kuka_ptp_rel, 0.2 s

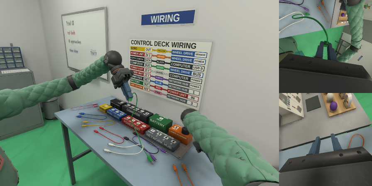R joints 106 46 -114 97 65 -110 -48, 836 -422 120, 5 -73 -68, -100 -8 0, 36. L joints 87 35 -61 117 106 -71 83, 630 -62 338, -1 -70 -71, 0 -71 70, 14. Torso joints 530. Base. Camera 268 -576 587, 60 73 -34, 78 -62 4

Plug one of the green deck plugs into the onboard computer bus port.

L: PTP_REL {A1 2.37, A2 -1.14, A3 2.35, A4 -1.85, A5 1.70, A6 -2.65, A7 -5.32}
L: GRIP(0.0)
